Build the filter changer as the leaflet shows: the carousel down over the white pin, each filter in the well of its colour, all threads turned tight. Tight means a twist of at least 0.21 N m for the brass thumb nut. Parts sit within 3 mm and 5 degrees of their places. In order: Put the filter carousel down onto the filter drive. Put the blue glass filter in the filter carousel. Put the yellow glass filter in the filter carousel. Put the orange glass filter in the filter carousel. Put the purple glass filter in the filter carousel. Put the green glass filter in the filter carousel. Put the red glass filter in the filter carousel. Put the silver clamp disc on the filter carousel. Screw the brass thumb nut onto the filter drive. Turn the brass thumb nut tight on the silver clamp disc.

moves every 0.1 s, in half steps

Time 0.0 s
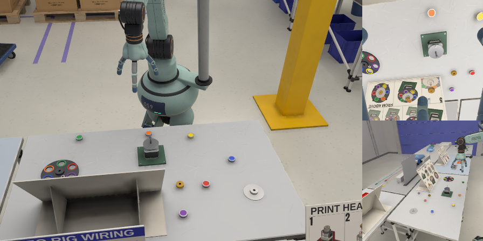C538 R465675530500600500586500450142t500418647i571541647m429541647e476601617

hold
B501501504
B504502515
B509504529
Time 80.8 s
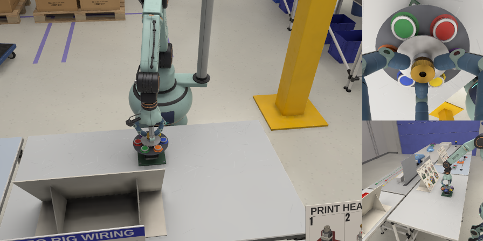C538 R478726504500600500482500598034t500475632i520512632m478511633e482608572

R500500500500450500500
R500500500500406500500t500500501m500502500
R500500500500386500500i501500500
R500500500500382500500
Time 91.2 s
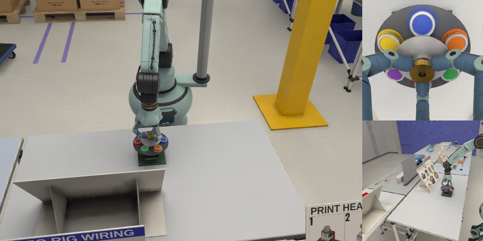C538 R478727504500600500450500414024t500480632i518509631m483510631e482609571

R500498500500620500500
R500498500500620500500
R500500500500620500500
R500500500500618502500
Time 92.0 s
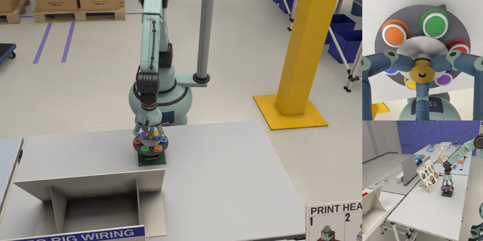C538 R478727504500600500427500569024t500480631i517510631m482510631e482609571

R500498500500620500500t500501499i498499499m502499499
R500498500500610500500t500499500i501500500m499500500
R500500500500568500500t500497500i503501500m497501500
Rt500496500i503502500m497501500
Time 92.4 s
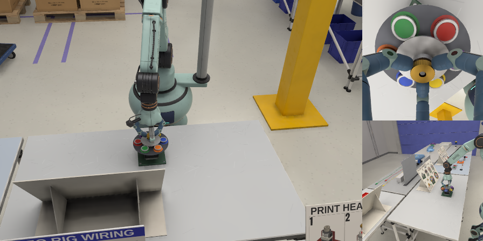C538 R478727504500600500483501599029t500478631i520510632m480511632e482609572

hold
hold
R500500500500454500500t500499501i501501500m499501500
R500500500500406500500t500499501i501501500m499501500
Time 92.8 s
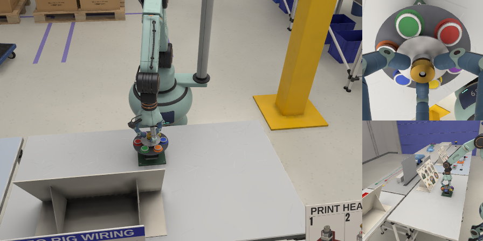C538 R478727504500600500461501592034t500475632i521512632m479512632e482609572

R500500500500388500500
R500500500500386500500
R500500500500386500500
R500500500500386500500
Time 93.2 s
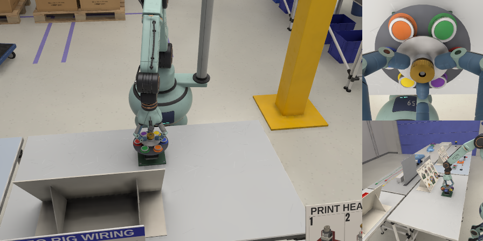C538 R478727504500600500405500530035t500474632i522512632m478513632e482609571

R500500500500388500500
R500500500500388500500
R500500500500386500500
R500500500500386500500
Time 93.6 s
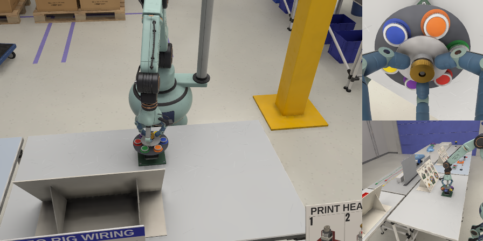C538 R478727504500600500415500448035t500474632i522512632m478513632e482609571

R500500500500386500500
R500500500500388500500
R500500500500386500500
R500500500500386500500
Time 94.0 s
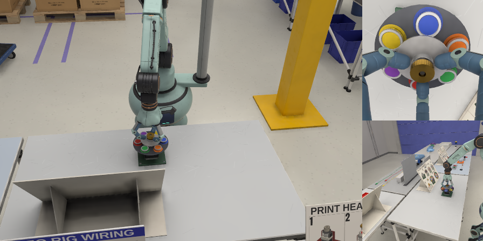C538 R478727504500600500483500401035t500474632i522512632m478513632e482609572

R500500500502388500500
R500500500502388500500
R500500498500388500500
R500500500500388500500
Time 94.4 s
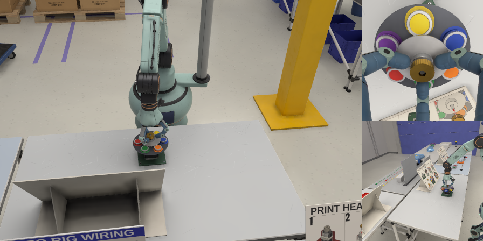C538 R478727504500600500563500422035t500474632i522512632m478513632e482609571

R500500500500388500500
R500500500500388500500
R500500500500386500500
R500500500500386500500t500506500i496498500m504498500
